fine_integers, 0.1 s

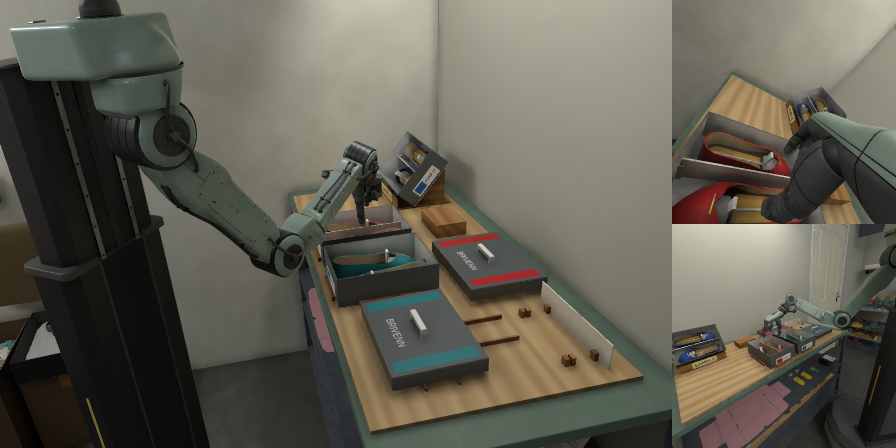R 170 683 147, -6 13 -99, -21 97 14, 51, tips 20 7 149, 20 103 150, 8 53 90, -13 49 80. Base. Camera 732 -659 767, -40 82 -41, 91 41 -7
17007,68297,14659,3370,-30754,-2137,5137,1981,717,14903,1966,10252,15002,764,5275,9023,-1347,4879,7951,0,0,0

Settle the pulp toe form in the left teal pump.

17781,67512,14842,1893,-30920,-2298,3774,1981,1717,14903,1966,9252,15002,757,5292,9013,-1345,4871,7936,-1,0,1
